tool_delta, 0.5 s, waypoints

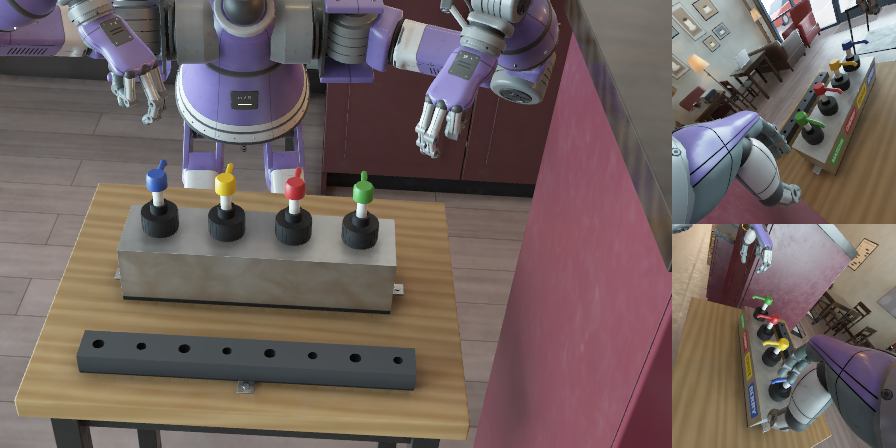R -255 712 1142, 0 100 0, 77 0 -63, 46, tips 15 17 124, 24 77 125, 6 77 125, -10 40 66. L 194 724 1111, 0 100 0, 55 0 83, 46, tips 15 -16 124, 24 -77 125, 6 -78 126, -10 -40 66. Base. Camera 1789, 3 63 78, 100 -5 0

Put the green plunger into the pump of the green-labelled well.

done
